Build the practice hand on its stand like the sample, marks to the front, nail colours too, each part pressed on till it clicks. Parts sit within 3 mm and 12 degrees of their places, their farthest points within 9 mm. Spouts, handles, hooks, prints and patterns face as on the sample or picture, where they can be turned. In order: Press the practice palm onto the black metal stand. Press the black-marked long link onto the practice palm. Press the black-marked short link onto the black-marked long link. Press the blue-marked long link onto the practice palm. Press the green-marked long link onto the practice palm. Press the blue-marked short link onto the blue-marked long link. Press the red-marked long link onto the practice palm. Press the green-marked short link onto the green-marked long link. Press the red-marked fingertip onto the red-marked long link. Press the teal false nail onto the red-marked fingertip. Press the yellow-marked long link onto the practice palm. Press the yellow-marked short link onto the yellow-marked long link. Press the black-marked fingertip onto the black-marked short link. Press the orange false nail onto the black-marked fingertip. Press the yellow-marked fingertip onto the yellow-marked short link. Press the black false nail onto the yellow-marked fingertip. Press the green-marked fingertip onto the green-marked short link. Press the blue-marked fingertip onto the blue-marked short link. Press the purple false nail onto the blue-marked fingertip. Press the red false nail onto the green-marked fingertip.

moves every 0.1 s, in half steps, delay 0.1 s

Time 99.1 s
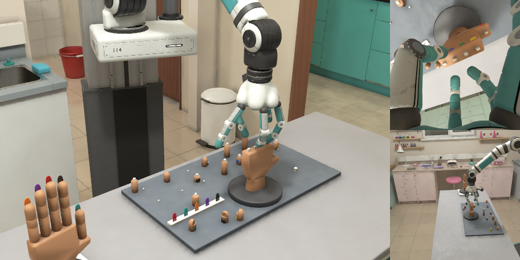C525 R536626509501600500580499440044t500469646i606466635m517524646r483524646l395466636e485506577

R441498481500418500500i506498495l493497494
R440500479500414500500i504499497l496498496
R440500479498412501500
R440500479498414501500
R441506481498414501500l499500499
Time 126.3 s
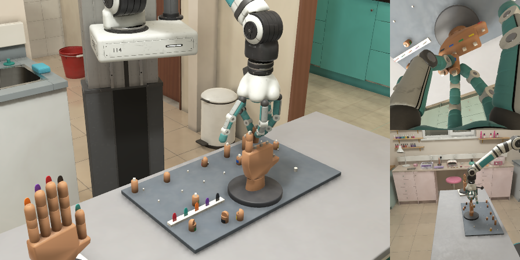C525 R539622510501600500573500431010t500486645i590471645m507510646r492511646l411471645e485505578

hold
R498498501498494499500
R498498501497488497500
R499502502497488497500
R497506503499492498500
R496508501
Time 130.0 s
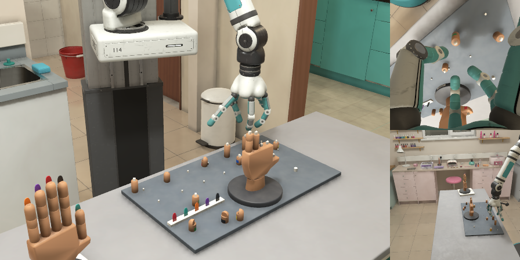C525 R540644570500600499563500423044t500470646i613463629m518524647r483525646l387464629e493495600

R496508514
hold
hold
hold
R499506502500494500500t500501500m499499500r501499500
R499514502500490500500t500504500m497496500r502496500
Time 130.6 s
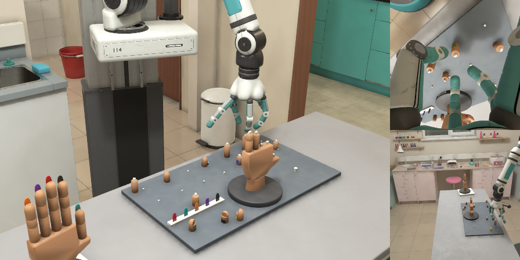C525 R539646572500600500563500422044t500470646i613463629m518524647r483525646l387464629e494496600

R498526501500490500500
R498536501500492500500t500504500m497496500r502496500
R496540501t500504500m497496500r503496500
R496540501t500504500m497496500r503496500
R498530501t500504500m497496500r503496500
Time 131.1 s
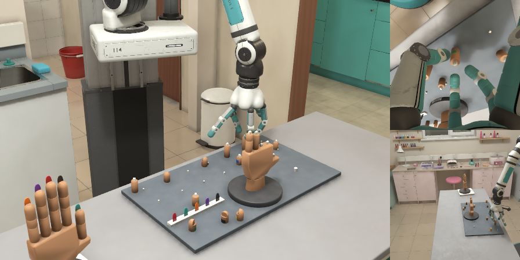C525 R539655572499600500568501427032t500476646i613463629m514519647r486519647l387464629e500503597

R498518501t500504500m497496500r503496500
R497508503t500504500m497496500r503496500
R499504502t500504500m497495500r503496500
Rt500504501m497495500r503496500
Rt500504501m496495500r503496500
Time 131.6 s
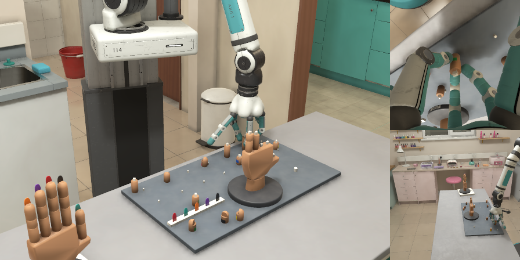C525 R540659572500600500568500427018t500482646i613463629m510513647r490514647l387464629e501505596

R496498501t500505500m496495500r503496500
Rt500502499m498498499r501499499
Rt500516490i498501502m491488490r509489491l503501503
Rt500528478i496501504m484478479r516479481l506502505
Rt500536469i493502506m480472472r520473474
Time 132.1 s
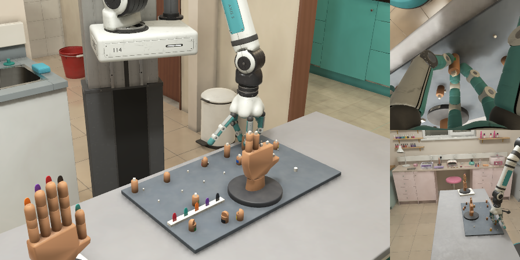C525 R539659572500600500568500427012t500485647i612464630m507511647r492511646l388464630e501505596

R498498501t500534470i493502506l506502505
R498494501t500533472i493503506l506502505
R498488501i495502504l506502505
R498470499l506502504
R498444492500498500500l507502504
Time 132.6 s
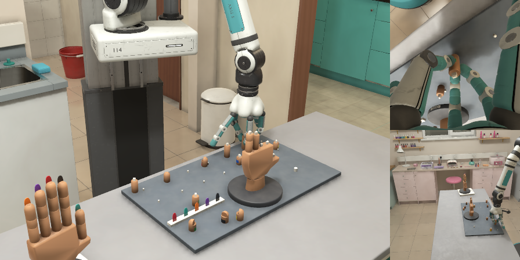C525 R539658572500600500568500427010t500487645i602467639m507511646r492511646l398467638e500503597

R499420475i498500501m482472473l506502504
R502406448l507502504
R503400420500498500500l506502504
R503400399500496500500i498501501l504501502
R505412391i497501502l503501501
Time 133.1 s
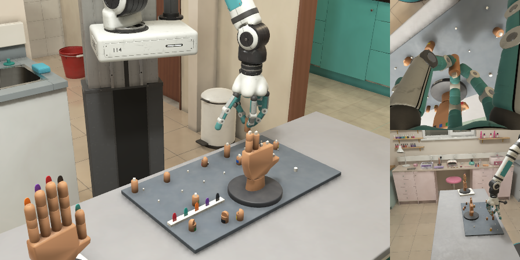C525 R540634558500600500569500428010t500487645i599467640m507511646r492511646l407470644e487493597

R504434389500498500500
R504458387498496501500i497501502l502500501
R504480387498496501500
R504494395
R503498408500498500500
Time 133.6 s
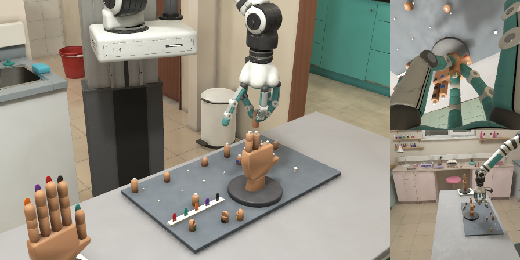C525 R542622527500600500572501430010t500487645i595469643m507511646r492511646l410470645e486499585

R502498433
R500500463498498501500
R498500484
hold
hold
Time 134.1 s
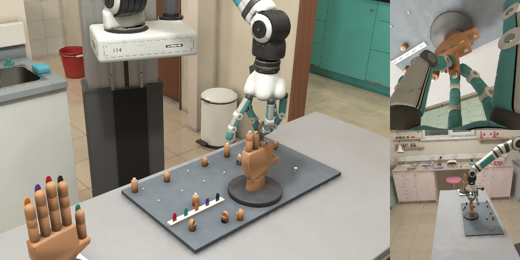C525 R543622514499600500573501431010t500487645i595469643m507511646r492511646l410471645e487505580

hold
R499498502497494497500
R499498502496488495500
R499502502497490497500
R499506502499494498500t500532473m482471472
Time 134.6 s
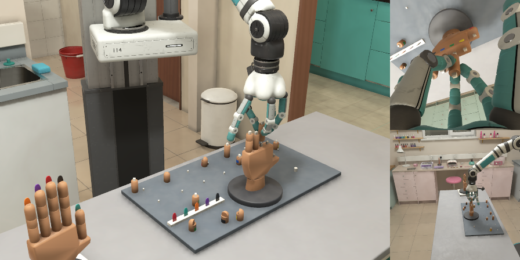C525 R543623514501600498577498436010t500487645i595469643m507511646r492511646l410471645e487504580

R499510502499496498500
R498510501
R496512501500500500500
R496514501
R496518501
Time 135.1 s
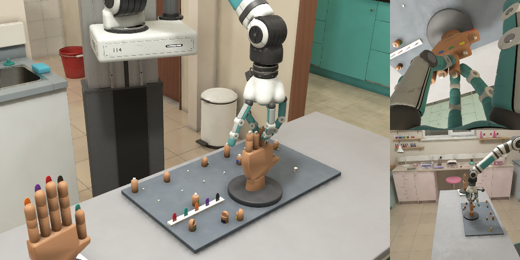C525 R543626514502600498578498437010t500487645i595469643m507510646r492511646l410471645e488506579

R498520501
R497526503
R497532503t500533472m481473474
R497532503
hold
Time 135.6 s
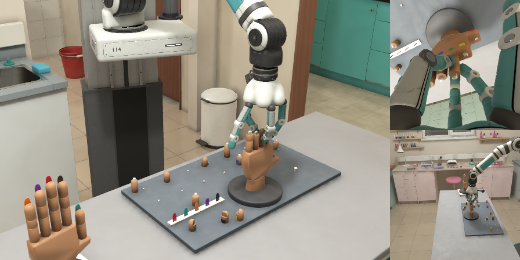C525 R543627514503600498578497437010t500487645i595469643m507510646r492511645l410471645e488506579

hold
R496520501t500518488m490485489r510486489
R496508501500500500500t500500501m500499500r500499500
R498502501t500499500m500501500r500501500
R497496503
R497488503t500500499m500500499r500500499
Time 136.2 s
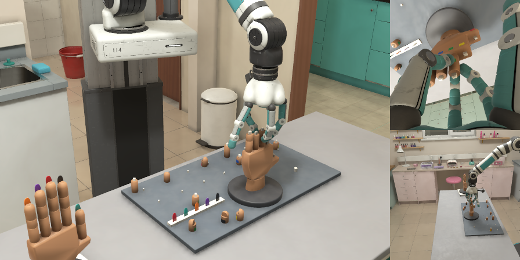C525 R543627514502600498578497437014t500484646i595469643m508511646r491512646l410471645e488506579

R496476501t500500499m500500499r500500499
R496454501t500496499i501500499m503504499r497504499l498500499
R491442505499496498500t500490500i509497494m508510500r494509501l488496493
R470454512500484500500t500486501i513496490m510513500r492511501l484495490
R444476522501470502500t500490501i514496490m508510501l484495489
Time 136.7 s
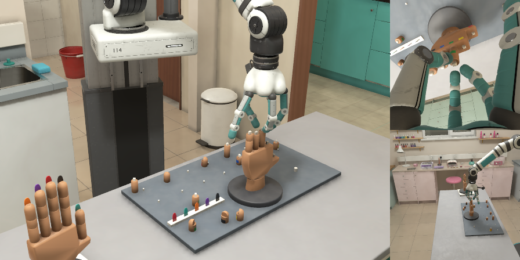C525 R542617514503600497579496439028t500477645i600468640m512517646r488517646l404469642e484499583

R423490538501450502500t500496501m504505501l489497492
R416502557501432502500i506498495l492497493
R436520574501422502500i503499497l495498495
R465538584501420502500i502499498
R505558592501420504500l496499496
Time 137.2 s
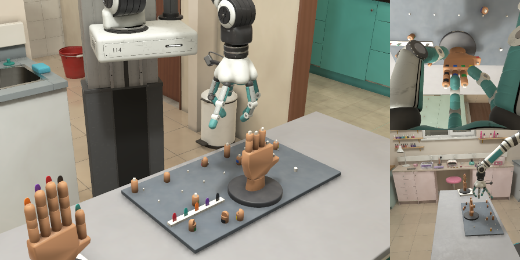C525 R524619529503600499600497492044t500470647i611464631m518525647r483524646l391464633e475490591

R533576595501424504500i501499499l496499496
R541584580501442502500
R536582556500460500500
R521574531500480500500
R505564511500494500500
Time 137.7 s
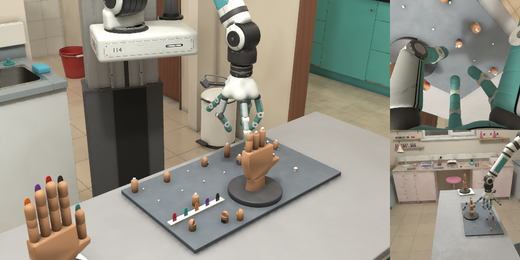C525 R533640549500600500589500546044t500470647i613463629m518525647r483524646l391465633e488497590

R499542502
R498520501
R498506501
hold
hold
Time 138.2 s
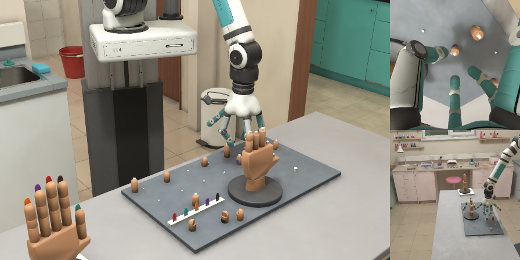C525 R533649549500600500588500547044t500470647i613463629m518525647r483524646l391465633e491501588

hold
R498504501t500503500m498497500r501498500
R498514501t500505500m497496500r502497500
R499526502500502500500t500505500m497496500
R499536502t500505500m497496500r502497500
R496540501t500505500m497496500r502497500
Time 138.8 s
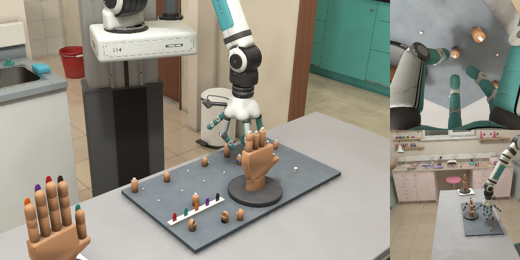C525 R533653549500600501589500546036t500475647i613463629m515521647r484521646l391465633e494505586

R496538501t500505500m497496500r502497500
R498530501t500505500m497496500r502497500
R499520502t500505500m497496500r502497500
R498508501t500505500m497496500r502497500
R498504501t500505500m497495500r503496500
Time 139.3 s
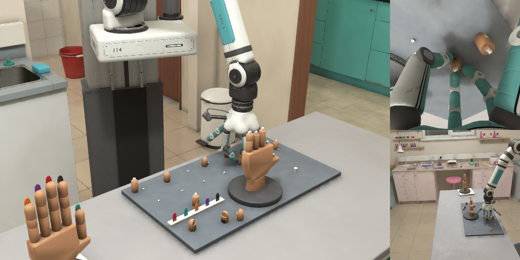C525 R533662549500600501589500546023t500483647i613463629m511516647r487518646l391465633e496510583

Rt500505500m497495500
Rt500505500m496495499r503496500
Rt500500499m499499499r503496500
Rt500499499r503496500
Rt500516490i499501501m491487491r507490493l497499498
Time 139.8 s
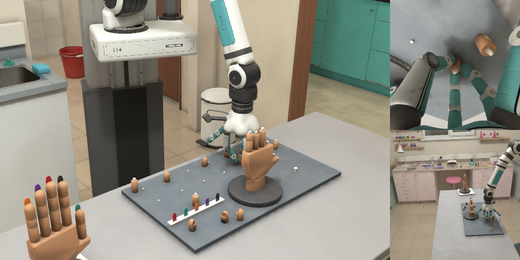C525 R533662549500600500589500546015t500485647i613463629m509513648r490513647l391465633e497510583

Rt500528482i496502504m485479484r512483486l501500500
R496494501t500530480i494502505m484478483r513482484l504501503
R496488501t500527481i494502505r514481484l506502505
R497480503i494502505l506502505
R499476502i494502505l506502505
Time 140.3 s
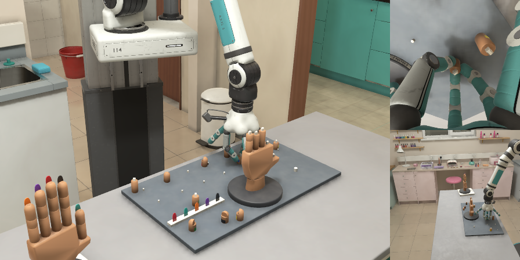C525 R533661549500600500589500546012t500489646i606465635m508512647r491513646l395466636e496509584

R498484501i494502505l506502504
Ri494502504l505502504
Ri497501502l503501502
Rl503501502
R499496502i497501502l500500499
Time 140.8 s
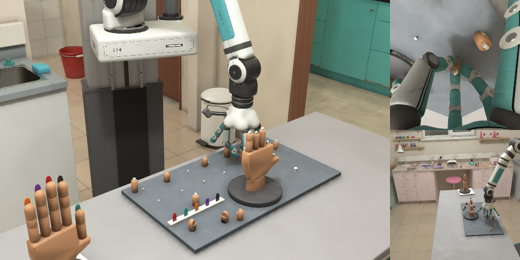C525 R533658549500600500589500546012t500489646i599468640m508512647r491513646l401468641e495508584

R498490501499502498500
R495478497499504498500
R487452483500518500500
R482424466500534500500
R476406444500556500500
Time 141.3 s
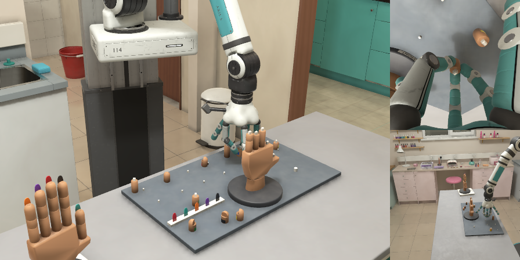C525 R532651546500600500593500537012t500489646i596469642m508512647r491513646l405469643e490502586

R476396428500574500500t500529478m482476479r516478480
R486392419500582500500t500531475m481473476r518475477
R498394419501584502500t500534471m479471473r520473474
R513408422501586502500
R526428422500584500500
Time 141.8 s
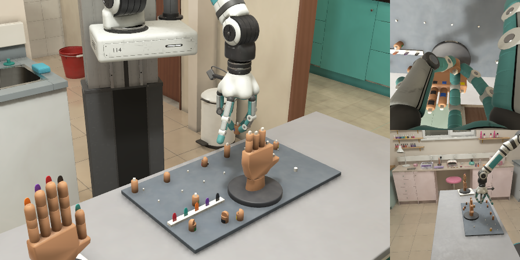C525 R529623526500600500594500466011t500489646i596469642m508511647r491513646l405469643e480495587

R534458430500578500500
R538482444500568500500
R527494463500544500500
R514496482499522498500
R505496495498510499500t500532474m480473476r519475476
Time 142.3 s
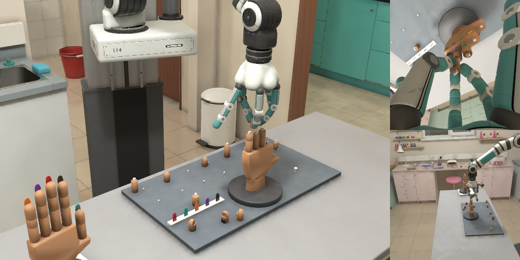C525 R538615511500600501559501420011t500489646i596469642m508511647r491513646l405469643e483502580

Rt500527480i499500500m483477481r516478481l496499498
Rt500525482m484479483r515480483
Rl496499497
Ri498501501
R497502503499502496500i497501502l500500499
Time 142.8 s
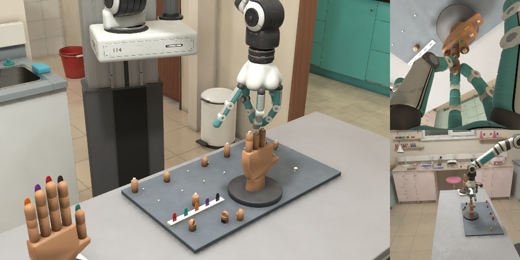C525 R538615510500600500557500418011t500488646i595469643m508511647r491513646l402468641e484502580

R497506505497504497500i497501502l503501502
R497508505497504497500l505501503
R499512502l505502503
R496514501i500500499l502501501
R496514501
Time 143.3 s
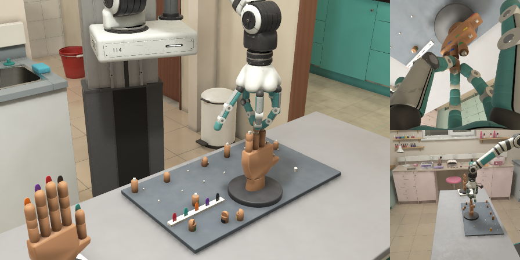C525 R539618511502600498555497417011t500488646i592470645m508511647r491513646l407470644e484502580

R499516502l501500500
R499518502i498501501
R496526501t500528479m482476480r517478480l502501501
R496532501t500532473m481474476r517476479l503501501
R497532503t500535469m479472473r519474476
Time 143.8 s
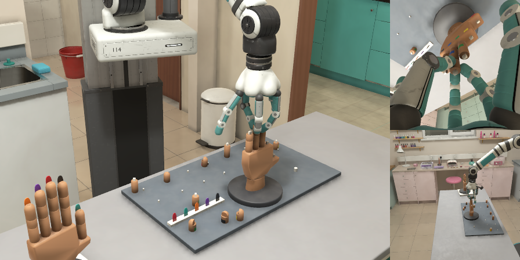C525 R539620511503600497555496417011t500489646i590471645m508511647r491512645l408470644e484503580

Rt500535470
R496530501
hold
R496528501t500527480m484478482r515480484
R498518501t500510494m494492495r506492495
R498508501500500500500t500499500m500500501r500499500
R498502501m500501500r500501500
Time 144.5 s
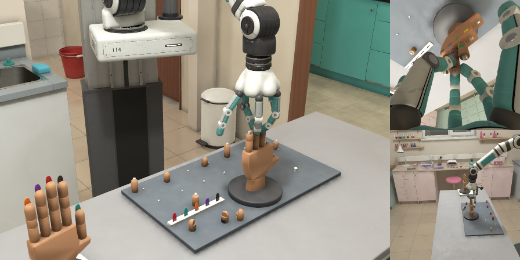C525 R539620511503600497555496417012t500488646i589471645m508511647r490513646l411471645e484502580

R497496503m500501500r500501500
R497484503t500501499m500501499
R497472503t500499499m501502499r499502499
R494456502t500493499i508497496m504506499r496506499l492497496
R490452503500498500500t500487499i514495491m506508500r493509500l487496492
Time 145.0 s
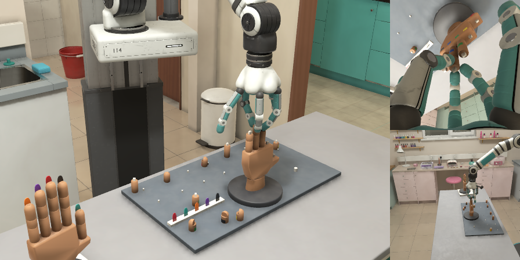C525 R539616511503600497555496417017t500485646i590471645m510513646r489515646l411471645e482500582

R469466500500492500500t500486501i515495491m507510501r492511501l487496492
R440488502500486500500i513496491r495507501l487496491
R409498501500478500500i510497492
R384504501501470502500i507498494m502502500r500500501l493497494
R371522501501468502500t500499500r501499500l494498495
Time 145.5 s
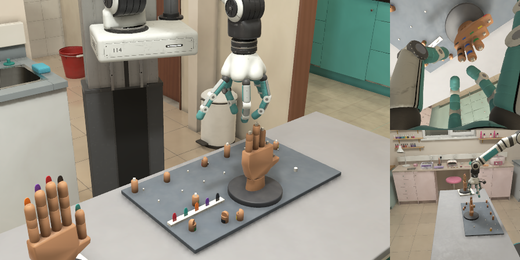C525 R523611511503600497566496425044t500470646i609465633m517524647r481525646l393465634e473492585

R371544501501468502500r501499500
R371568501501468504500i501500499
R371582501501468504500
R372588503501466502500
R372588503501466502500
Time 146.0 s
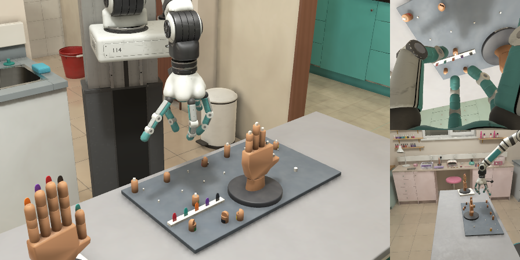C525 R488627511502600499586498449044t500470646i612464630m518524647r482525647l388464629e461493578

R380582502501470504500
R397570502499474504500
R430548503499482502500
R463524502498490501500
R486508502
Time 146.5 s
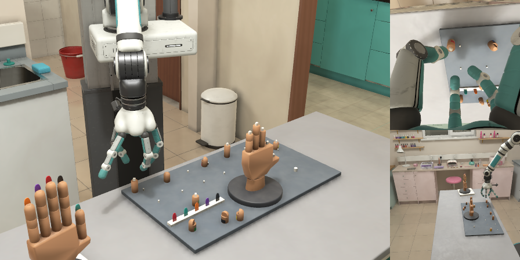C525 R462646511501600500596499470044t500470646i613464629m518524647r482524647l388464629e453500569

hold
R498498501
hold
hold
R500498500500508500500
R501498502500518500500
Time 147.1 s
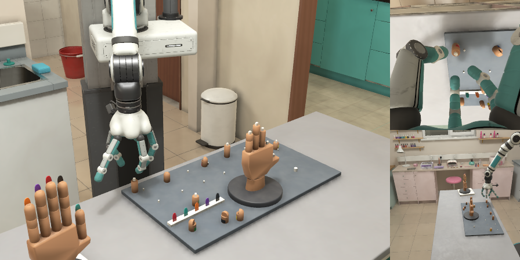C525 R461646511501600500596499470044t500470646i613464629m518524647r482524647l388464629e453500569

R499498502500540500500
R498498501500564500500
R498498501500580500500
R499498502500588500500
R501498502500592500500
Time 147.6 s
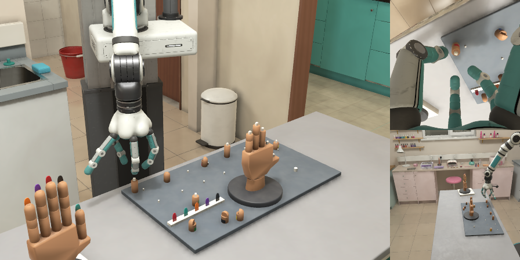C525 R461646511500600500567500426044t500470646i613464629m518524647r482524647l388464629e453500569

R501498502500590500500
R498500501500584500500
R498500501500574500500
R498498501500552500500
R499498502499528498500
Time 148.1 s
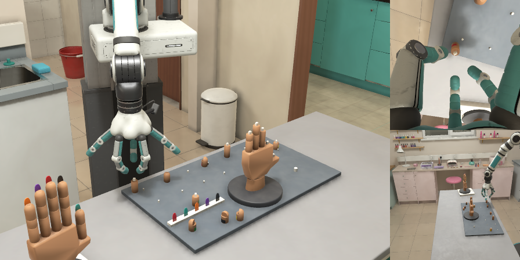C525 R462646511499600500496500400044t500470646i613464629m518524647r482524647l388464629e453500569

hold
R499498502500502500500
hold
hold
R498506501500498500500t500501500m498498500r501499500
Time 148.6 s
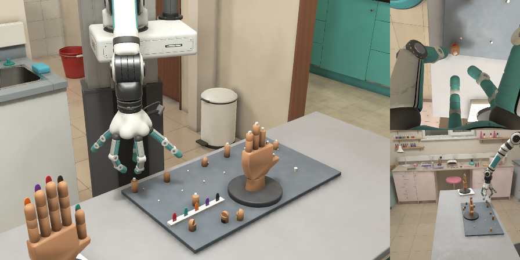C525 R462646511500600500488500401044t500470646i613464629m518524647r482524647l388464629e453500569

R498516501t500505500m497496500r503496500
R498528501500498500500m497496500
R499536502500496500500t500505500m497495500r503496500
R499540502t500505500m497495500r503496500
R499540502t500504500m496495500r503496500
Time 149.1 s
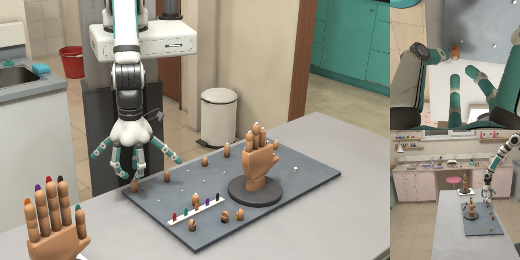C525 R462653511500600500490500400034t500475646i613464629m515520647r485520647l388464629e454505564

R499530502t500505500m496495499r503496500
R498518501t500505500m496495499r503496500
R499510502t500505500m496495500r503496500
R499506502t500505500r503496500
Rt500505500m497496500r503495500
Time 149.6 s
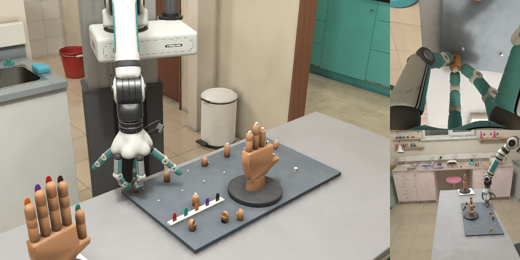C525 R462660511500600500491500400018t500483647i613464629m509513647r489515647l388464629e454509562

Rt500499500m499499500r503495500
Rt500499500m500499499r504495500
Rt500509495i499500501m495493495r505494495
Rt500525485i495501504m487482487r511485487l504501504
Rt500530480i494502505m484479483r514481483l506502505
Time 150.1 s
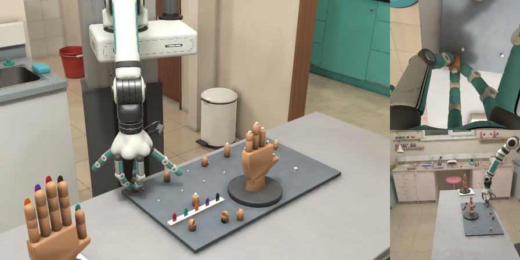C525 R462660511500600500491500400013t500484647i613464630m508511647r492511647l388464629e454509562

R500496500i494502505l506502505
R500488500t500527480i494502505m486478482r515480483l506502505
R499476502t500527480i494502505m486477482l506502505
R499446502t500528479i494502504m486476481r515479482l506502504
R505418503i494502504r516479481l506502504
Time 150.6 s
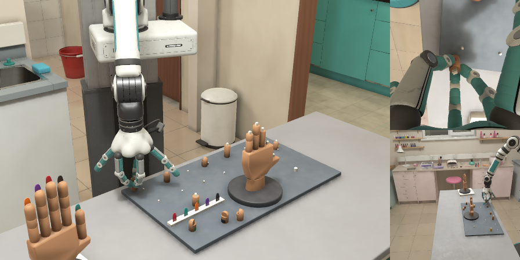C525 R462657512500600500491500400011t500486646i603467637m507511646r492511646l396466637e454505565

R528398505500494500500t500530476i493502504m484475478r517477479l506502504
R556390507500486500500t500532474i493502504m483473477r518476478l507502504
R588386511500478500500t500534471i493502504m482471474r519474475l507502504
R612386514502472499500i493502503
R623394516502468499500i495502503l504501502
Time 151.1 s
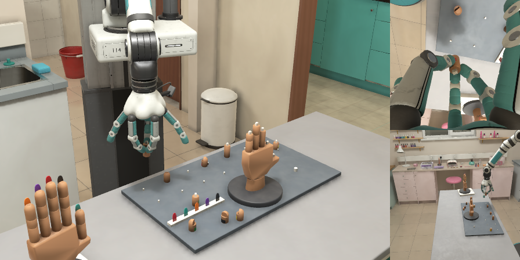C525 R477628513499600499503499400010t500487646i593470643m507511646r492511646l406470643e459490582

R625408515502468499500
R625438515502470499500
R625466515499470498500l502501501
R625486515499468498500
R625496515501468498500
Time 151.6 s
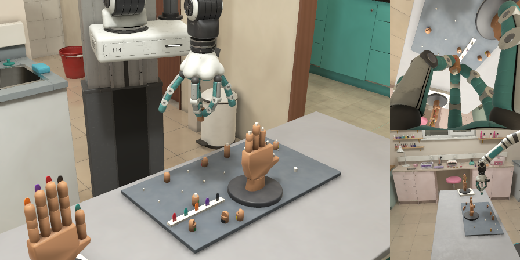C525 R512610517499600499532500405010t500487646i590471645m507511646r492511646l410471645e471489589

R625500515501470498500
R621502516499470498500
R612516514499472498500
R597536512499474498500
R565560509500482500500
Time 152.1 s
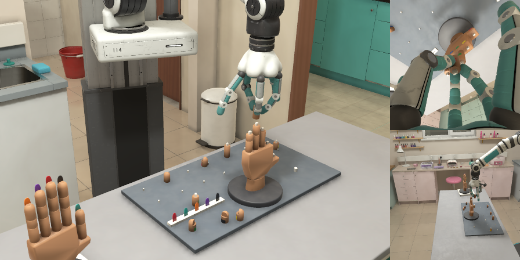C525 R545613520499600500557500418010t500487646i589471645m507511646r492511646l410471645e487500585

R533576505499492498500
R511580501
R500570500499500498500m483470474r519474474l501500500
R496548501
R497524503
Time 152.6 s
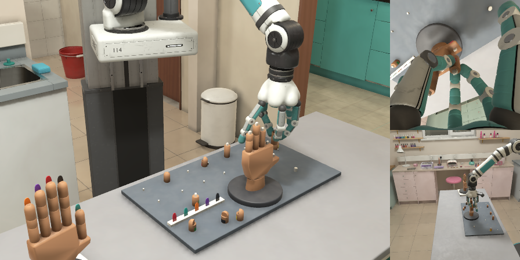C525 R553633521499600500562501422010t500487646i589471645m507511646r492511646l411471645e494511580

hold
R494500502
hold
hold
R496504501501496498500
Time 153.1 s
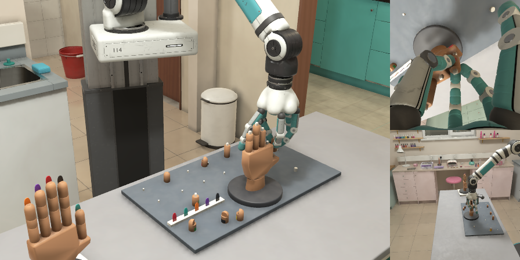C525 R553635521500600500562500422010t500487646i589471645m507511646r493511646l411471645e495511580

R496508501501492496500
R498510501
R498510501501498498500
R499514502
R496516501
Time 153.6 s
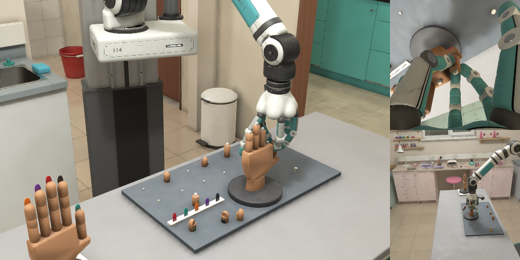C525 R553638521502600501566499424010t500487645i589471645m507511646r493511646l411471645e495513579

R496518501t500533472m483470473r517473475
R499526502
R499534502m480472473r518473475
R497534503
hold
